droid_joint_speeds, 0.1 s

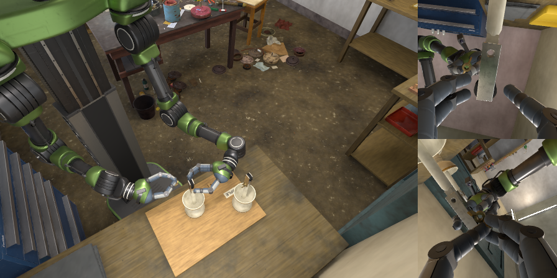R joints -10 -27 127 29 -30 -100, 447 -14 1075, 46 89 0, -80 42 43, 0, tips 0 -5 145, 12 5 146, -12 3 145. L joints 6 12 85 86 -80 -171, 513 32 1070, -41 -91 -2, 91 -41 -4, 43, tips 0 31 145, 12 -30 146, -12 -29 146. Torso joints 690. Base. Camera 826 -237 1890, -40 45 -80, 76 65 -1

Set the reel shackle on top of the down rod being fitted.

[0.00, 0.00, 0.00, 0.00, 0.00, 0.00, 1.00, 0.000, 0.000, 0.000, 0.000, 0.000, 0.000, 0.000, 0.000, 0.000, 0.19, 0.02, 0.09, -0.28, -0.14, -0.01, 0.66, 0.000, 0.000, 0.000, 0.000, 0.000, 0.000, 0.000, 0.000, 0.000, 0.000, 0.000, 0.000, 0.00]
